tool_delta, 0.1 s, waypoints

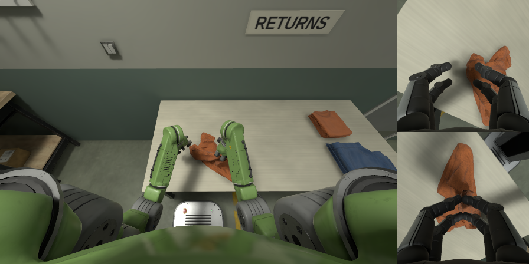R 138 704 293, 0 100 0, -71 0 -71, 0, tips 19 -8 144, 18 6 143, -18 4 142, -18 -5 142. L -99 715 352, 3 96 26, 79 -18 59, 43, tips 19 29 147, 18 -29 147, -18 -30 147, -18 29 147. Base. Head 0 57. Camera 874, 0 84 54, 100 0 0

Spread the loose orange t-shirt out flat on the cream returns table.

R500500500500500502500t500526484i500466476m500467476r500533477 L513519509501496514499t500500500i500500500m500500500r500501500 B500500500 E500499
